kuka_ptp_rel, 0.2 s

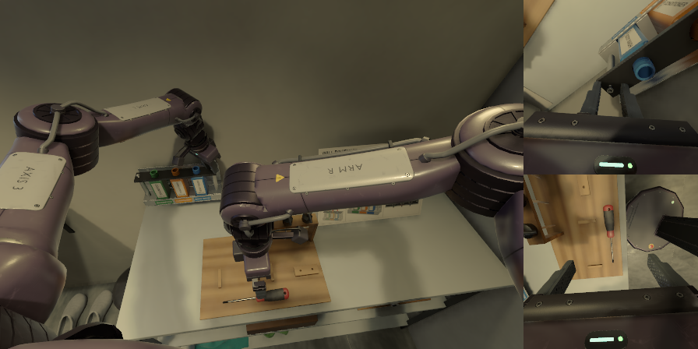R joints 100 -8 -109 98 -72 6 83, 341 92 260, 2 -5 -100, -92 -38 0, 110. L joints 87 38 -113 51 -57 14 87, 651 358 210, 19 -8 -98, 37 93 0, 28. Torso joints 920. Base. Head 16 47. Camera 134 25 811, 65 19 -73, 28 -96 0

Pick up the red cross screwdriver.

R: PTP_REL {A1 -0.17, A2 -0.10, A3 -0.19, A4 -0.29, A5 0.09, A6 -0.03, A7 -0.18}
R: GRIP(70.0)
L: PTP_REL {A1 -0.01, A2 -0.03, A3 -0.01, A4 -0.06, A5 0.00, A6 0.03, A7 -0.02}
